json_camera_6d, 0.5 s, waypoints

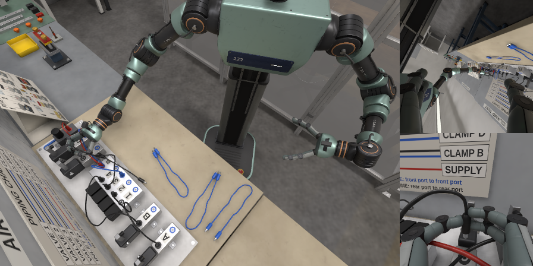R -529 85 899, -54 75 -38, -84 -51 19, 6, tips 0 -13 128, 12 10 131, -12 11 132. L 352 23 833, -84 -20 50, -31 94 -14, 126, tips 0 75 145, 12 -74 147, -12 -74 147. Base. Camera 1780, 2 -51 -86
{"right": {"position": [-0.529, 0.085, 0.899], "rotation": [0.053, -0.422, -0.905, -0.839, -0.510, 0.189], "gripper": 0.006, "thumb": [0.000, -0.013, 0.128], "index": [0.012, 0.010, 0.131], "middle": [-0.012, 0.011, 0.132]}, "left": {"position": [0.352, 0.023, 0.833], "rotation": [0.442, 0.275, 0.854, -0.311, 0.940, -0.142], "gripper": 0.126, "thumb": [0.000, 0.075, 0.145], "index": [0.012, -0.074, 0.147], "middle": [-0.012, -0.074, 0.147]}, "base": [0.000, 0.000, 0.000]}

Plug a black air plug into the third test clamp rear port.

{"right": {"position": [-0.520, 0.083, 0.922], "rotation": [0.101, -0.465, -0.880, -0.835, -0.521, 0.179], "gripper": 0.000, "thumb": [0.000, 0.000, 0.121], "index": [0.012, -0.001, 0.125], "middle": [-0.012, -0.002, 0.124]}, "left": {"position": [0.352, 0.023, 0.833], "rotation": [0.441, 0.275, 0.854, -0.311, 0.940, -0.142], "gripper": 0.126, "thumb": [0.000, 0.075, 0.145], "index": [0.012, -0.074, 0.147], "middle": [-0.012, -0.074, 0.147]}, "base": [0.000, 0.000, 0.000]}
